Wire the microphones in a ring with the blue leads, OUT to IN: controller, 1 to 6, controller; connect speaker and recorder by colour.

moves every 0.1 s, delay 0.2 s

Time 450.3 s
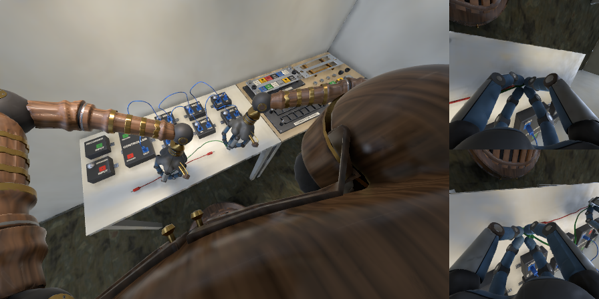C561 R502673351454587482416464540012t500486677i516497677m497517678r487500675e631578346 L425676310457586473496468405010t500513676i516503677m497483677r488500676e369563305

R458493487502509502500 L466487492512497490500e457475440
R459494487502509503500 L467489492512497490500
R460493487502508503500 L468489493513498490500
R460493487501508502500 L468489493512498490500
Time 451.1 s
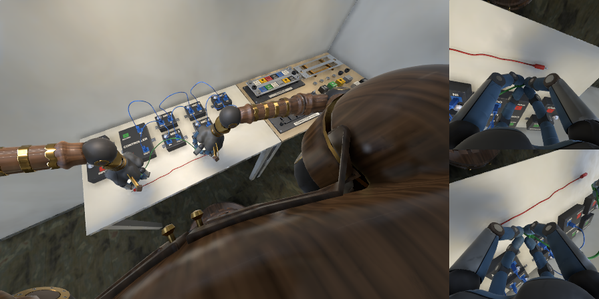C561 R464668341447585498431458558012t500486677i516497677m497517678r487500675e604607360 L397667306488599508500508400010t500513676i516503677m497483677r488500676e333543247

R449503483501508504500 L460504491511498490500e499502428
R447504482501507504500 L460506491511497490500e503501436
R447505483501507503500 L460506491510498490500m503505498e506500447
R448506483501507503500 L460507491510498490500e507498457
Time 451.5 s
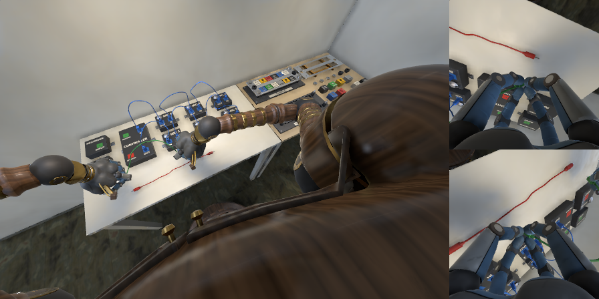C561 R446667336444583505438455564012t500486677i516497677m497517678r487500675e581623363 L383666303501598522505522403010t500513676i516503677m497483677r488500676e330542213

R448505483501507504500 L460507492510498490500e507500465
R451504484501506504500 L462506492509498490500e506512465
R454504485502506504500 L465505493509498491500e507534457
R452504484502506505500 L464505493509498491500e511556449
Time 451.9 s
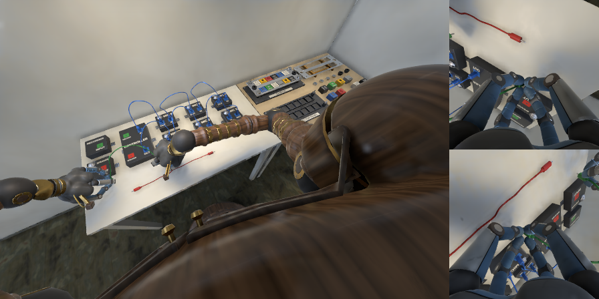C561 R419670328441580512449452571012t500486677i516497677m497517678r487500675e554635360 L363670300517591539514537408010t500513676i516503677m497483678r488500676e334541193

R449505483501506505500 L463507491509498490500e515568453
R447505483501506505500e448507482 L462507492510499490500e518569461
R447504484501506505500e449503481 L462507493510499490500e518565474
R450505485501505505500e453501481 L465507494509498490500e515558486
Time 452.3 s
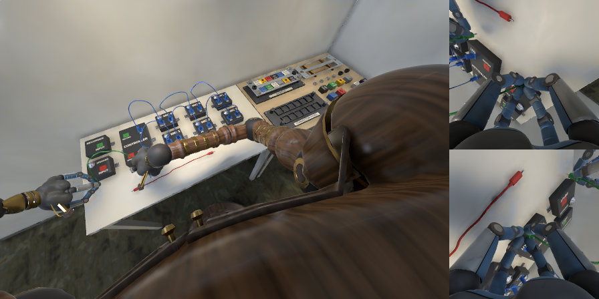C561 R400672322439577518457449574012t500486677i516497677m497517678r487500675e531641353 L349672298527583549522544413010t500513676i516503677m497483678r488500676e339562172

R453505486501505505500e457498482 L468507495508498491500e512549496
R461506490500504504500e465497485 L477508498506499494500e507536504
R471507495500502503500e476498489 L489509502504500496500e502524508
R483506500e487498494 L498508505
